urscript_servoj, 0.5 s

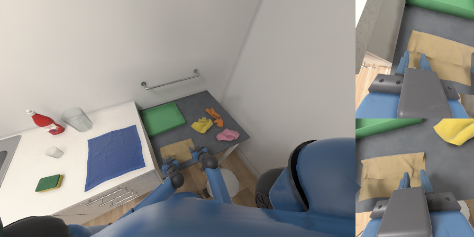R joints 1 -27 115 15 -43 -21, 428 -181 844, 72 17 -68, 23 -97 0, 30. L joints -60 -11 104 -46 -80 77, 383 10 842, 71 18 -68, 24 -97 0, 30. Torso joints 717. Base. Head -10 52. Camera 104 -13 1635, 60 -11 -79, -17 -98 0
servoj([0.0131, -0.4629, 2.0137, 0.2570, -0.7576, -0.3594]) # right
rq_move(174) # right
servoj([-1.0391, -0.1951, 1.8073, -0.7986, -1.3924, 1.3397]) # left
rq_move(173) # left
set_torso([0.717])
set_base([0.000, 0.000, 0.0000])
set_head([-0.1758, 0.9092])

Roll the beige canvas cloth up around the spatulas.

servoj([0.0131, -0.4600, 2.0525, 0.2290, -0.8343, -0.3327]) # right
servoj([-1.0299, -0.1940, 1.8482, -0.7535, -1.4245, 1.2981]) # left
set_base([0.000, 0.000, -0.0001])
